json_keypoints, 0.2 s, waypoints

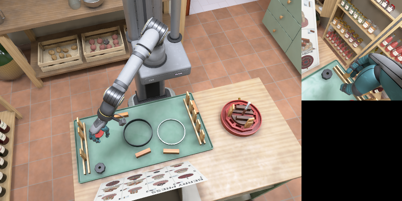R 516 -329 217, 14 4 -99, 23 -97 -1, 25, tips 13 20 105, 20 58 105, 5 58 106. Base. Camera 943 -174 1128, -51 8 -85, 23 97 -5
{"arm": {"points": [499.5, -333.3, 335.6, 510.6, -306.7, 216.9, 520.9, -351.0, 216.7], "thumb": [12.8, 20.0, 105.0], "index": [19.7, 57.8, 105.4], "middle": [4.9, 58.3, 105.6]}, "base": [0.0, 0.0, 0.000]}

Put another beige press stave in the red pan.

{"arm": {"points": [488.9, -430.9, 310.2, 508.2, -407.2, 191.9, 510.1, -453.0, 191.9], "thumb": [13.0, 19.8, 105.0], "index": [19.3, 57.7, 105.4], "middle": [4.0, 59.1, 105.5]}, "base": [0.0, -0.7, 0.000]}
